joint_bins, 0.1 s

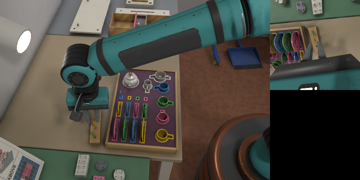R joints -8 11 101 0 68 87, 745 94 84, 0 0 -100, 98 18 0, 17. Camera 560 504 731, 8 -64 -77, -99 -12 0

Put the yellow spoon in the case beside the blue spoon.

128 129 130 128 125 126 40
